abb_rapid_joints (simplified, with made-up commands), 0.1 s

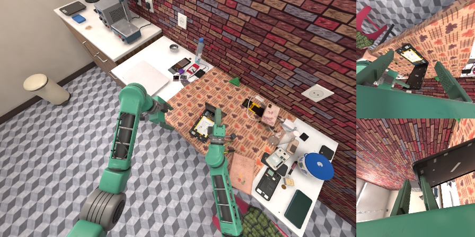R joints -14 -27 26 90 -132 -20 45, 561 -151 202, 98 3 19, 19 -11 -98, 25. L joints -5 -8 52 70 76 -128 -19, 497 78 162, 9 -49 -86, 98 19 0, 104. Torso joints 279. Base. Head 8 67. Camera 258 8 728, 39 6 -92, 14 -99 0
T_ROB_R: MoveAbsJ [-13.5,-27.3,25.7,90.0,-132.3,-19.9,44.9], v10, fine, tool0;
T_ROB_R: g_MoveTo 24.6;
T_ROB_L: MoveAbsJ [-4.6,-8.4,51.7,69.7,75.5,-128.2,-19.0], v10, fine, tool0;
T_ROB_L: g_MoveTo 104.0;
Set_torso [278.8];
Set_base [0.0,0.0,0.0];
Set_head [8.1,66.6];

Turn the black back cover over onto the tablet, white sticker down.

T_ROB_R: MoveAbsJ [-18.7,-35.3,31.1,90.2,-116.1,-23.6,33.4], v400, fine, tool0;
T_ROB_R: g_MoveTo 59.1;
T_ROB_L: MoveAbsJ [-4.6,-7.3,48.5,71.8,75.4,-128.1,-19.1], v150, fine, tool0;
Set_torso [284.4];
Set_base [-0.1,0.0,0.0];
